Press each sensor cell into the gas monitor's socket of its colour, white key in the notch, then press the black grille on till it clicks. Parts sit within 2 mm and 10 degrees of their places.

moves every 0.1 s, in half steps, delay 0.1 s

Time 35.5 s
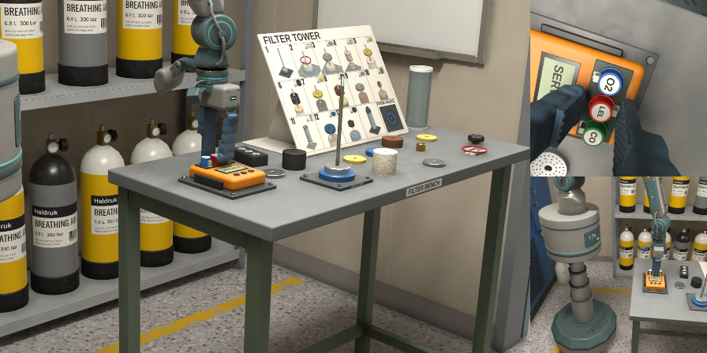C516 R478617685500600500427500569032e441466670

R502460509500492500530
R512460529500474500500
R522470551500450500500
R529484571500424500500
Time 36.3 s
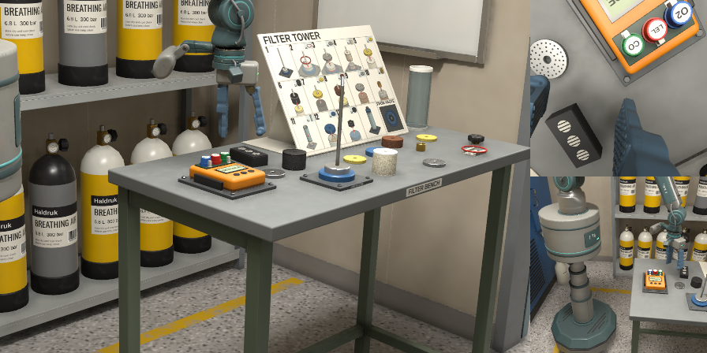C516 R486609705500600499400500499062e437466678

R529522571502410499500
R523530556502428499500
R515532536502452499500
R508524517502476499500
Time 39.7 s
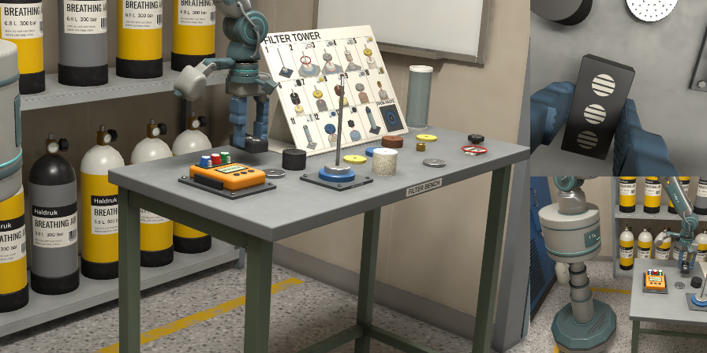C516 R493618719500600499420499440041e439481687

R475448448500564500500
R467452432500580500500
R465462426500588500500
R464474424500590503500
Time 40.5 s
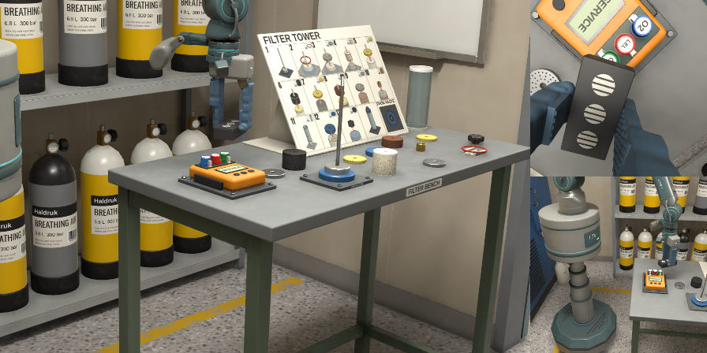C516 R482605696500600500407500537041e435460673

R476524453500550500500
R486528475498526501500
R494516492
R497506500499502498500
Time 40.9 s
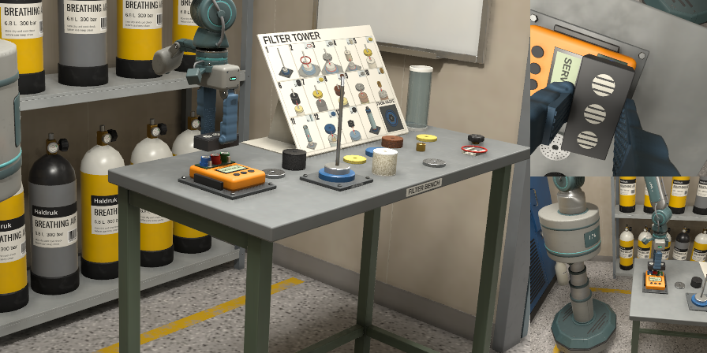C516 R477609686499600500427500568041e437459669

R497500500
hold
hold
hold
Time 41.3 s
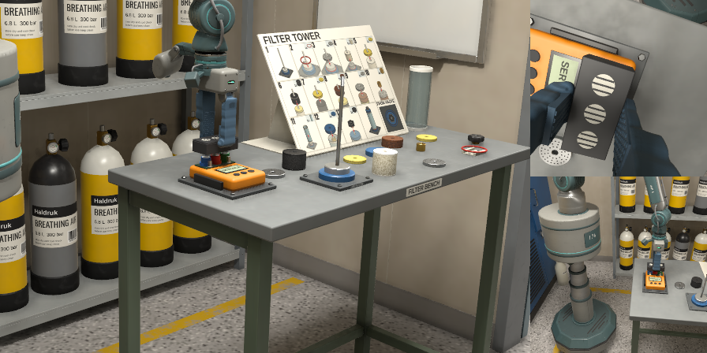C516 R477610686500600499428500569041e437460670

R499506498
R499514498
R499522498
R499524498
R497520500
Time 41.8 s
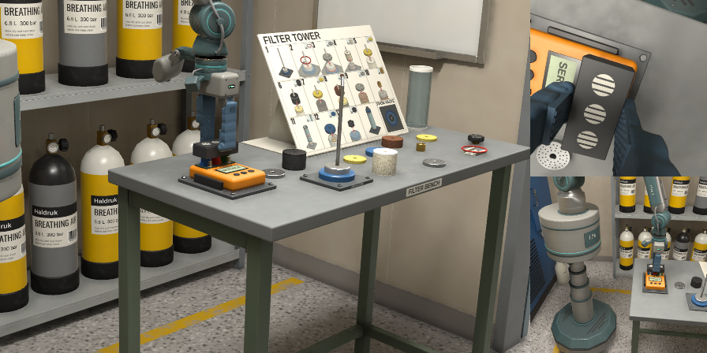C516 R477612686500600499428500569041e438462670

R497514500
R499510498
R499508498
R499508498
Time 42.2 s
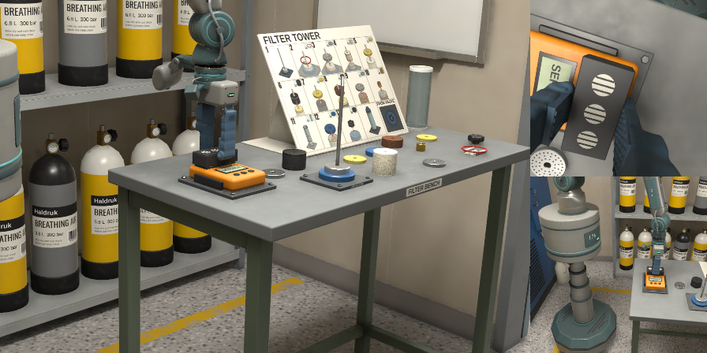C516 R477616686500600499428500569041e440465671

R499508498
hold
hold
R499504498500500500514
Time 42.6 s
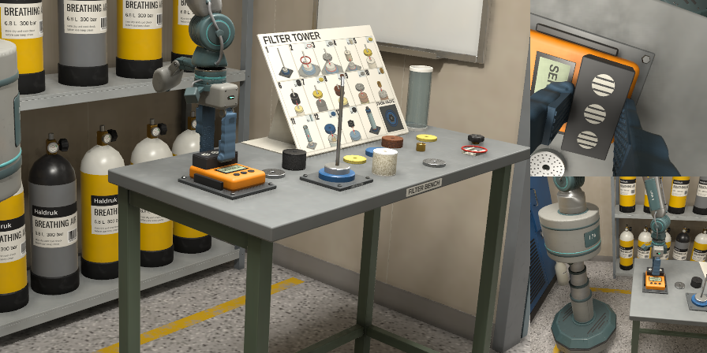C516 R477617686500600500428500569041e440466671

R497502500500500500513
R496500501
R494494502
R492484503
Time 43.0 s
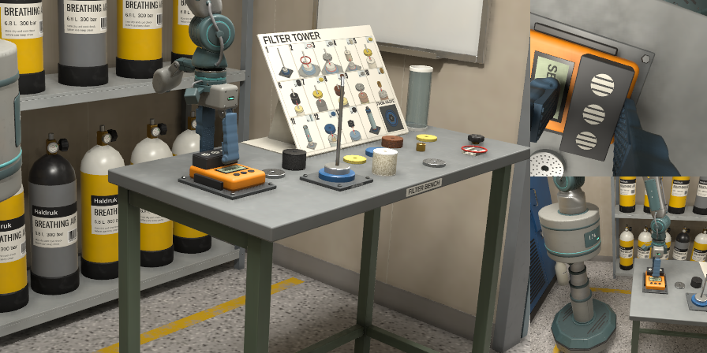C516 R477618686500600500428500569054e440466671

R496474501
R497464500
R499452498
R489434496
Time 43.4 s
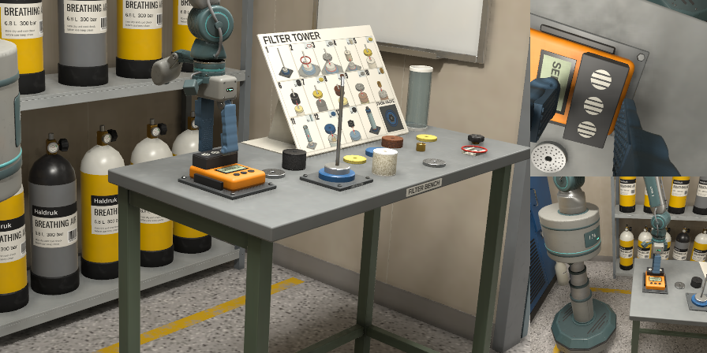C516 R476612687500600500428500569054e438463671

R482420493
R473420488
R469432486
R473450488
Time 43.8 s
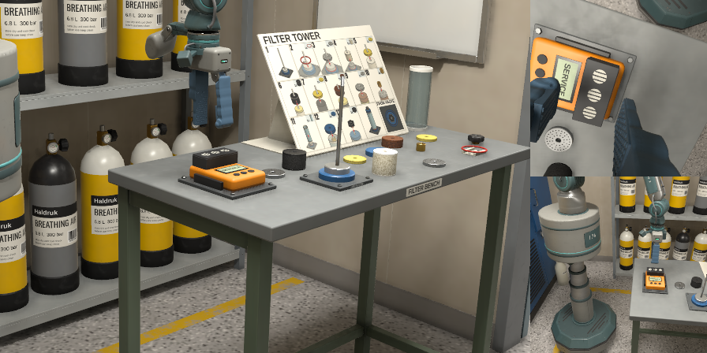C516 R472598685500600500428500569054e431451668

R481466492
R489484496
hold
hold
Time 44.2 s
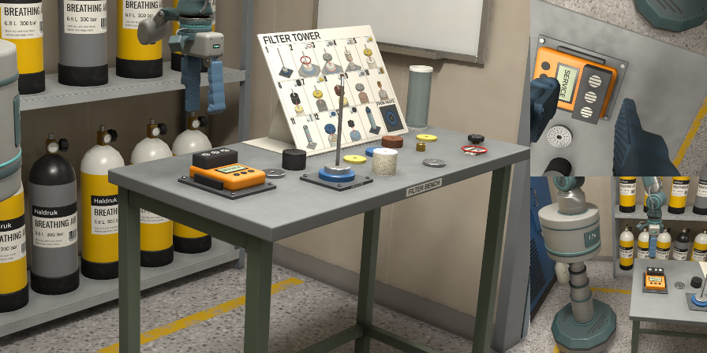C516 R469592684500600500428500569054e426444665

hold
hold
hold
hold
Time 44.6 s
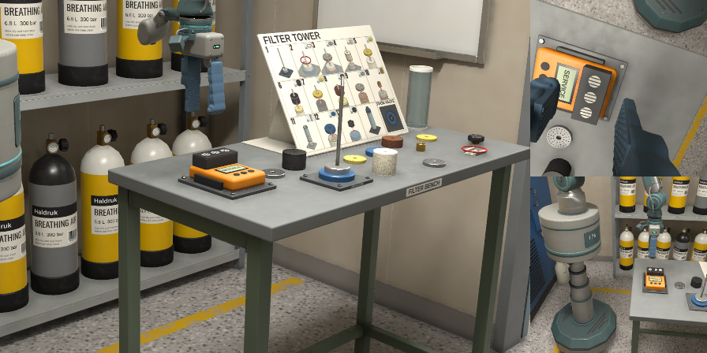C516 R469592684500600500428500569054e426445665

hold
hold
hold
hold
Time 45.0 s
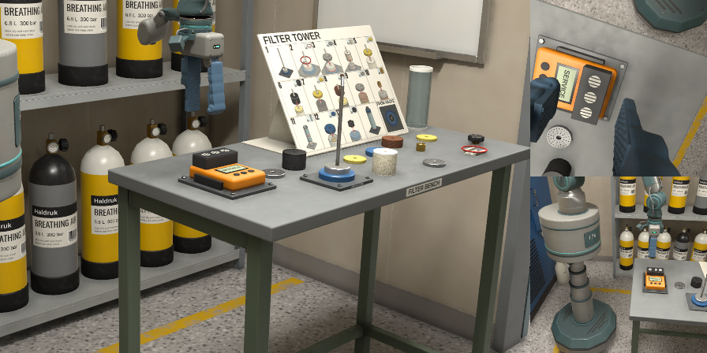C516 R469592684500600500428500569054e426445665

done
